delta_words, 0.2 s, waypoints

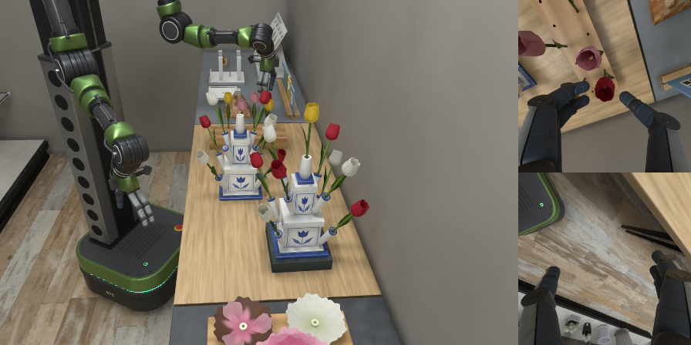R -357 793 921, 9 99 -10, 75 -13 -64, 126, tips 0 -75 146, 12 74 147, -12 74 147. L 49 652 1527, 0 100 -3, 44 2 90, 42, tips 0 30 145, 12 -29 146, -12 -29 147. Base. Camera 873, 1 57 82, 100 -2 0

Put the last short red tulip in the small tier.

R right 0i500500500m500500500 L left 1 down 24 away 1 tipaway 0 close 1t500500500i500500500m500500500 B500500500
